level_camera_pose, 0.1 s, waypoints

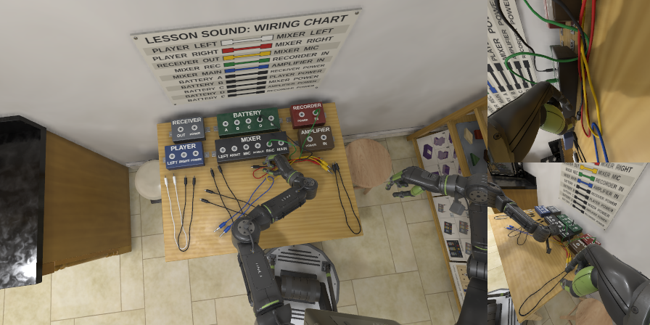R 492 888 97, -32 90 -29, -67 -1 74, 6, tips 15 32 124, 15 62 126, 6 43 74, -10 40 66, -22 39 60. L 90 1111 224, -79 61 2, -1 3 -100, 5, tips 15 -32 124, 16 -61 126, 6 -44 75, -10 -40 66, -21 -39 59. Base. Camera 1965, 0 98 21, 100 0 0
R623722274468590471433499574006t500500500i500500500m500500500r500500500l500500500 L522778306421561502499503400005t500500500i500500500m500500500r500500500l500500500 B500500500

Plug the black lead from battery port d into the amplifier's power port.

Ri501500500 L522780306421561503498503400005i500499500m500501500r500500499
